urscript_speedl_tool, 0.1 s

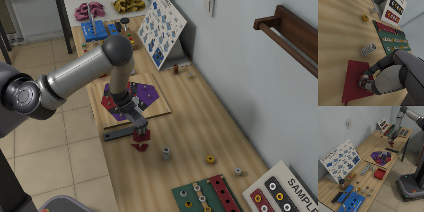R -80 932 845, 0 100 0, 76 -1 -65, 2, tips 13 28 105, 13 49 106, 5 37 57, -8 35 51. Base. Camera 1002, -1 68 73, 100 1 0

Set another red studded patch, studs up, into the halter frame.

speedl(in_tool([0.200, -0.186, -0.002, 0.00, 0.02, -0.85]), a=5)
rq_move(254)
set_thumb([-0.003, -0.012, 0.003])
set_index([0.000, 0.000, 0.000])
set_middle([0.000, 0.000, 0.000])
set_ring([0.000, 0.001, 0.012])
set_base([0.000, 0.000, 0.00])
